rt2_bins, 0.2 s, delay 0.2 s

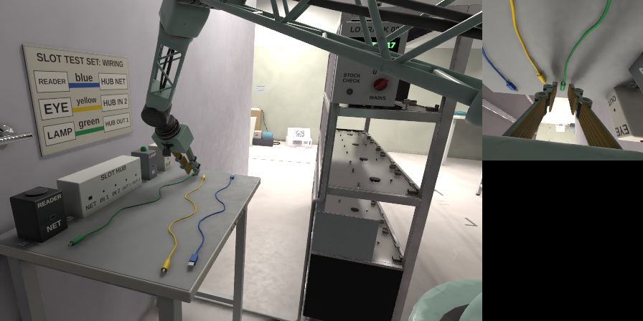R 722 -854 36, -8 -61 -79, 99 -12 -1, 30. Base. Camera 234 176 418, 24 -93 -29, -96 -27 4

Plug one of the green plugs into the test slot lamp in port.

0 128 127 127 128 127 127 211 128 128 128
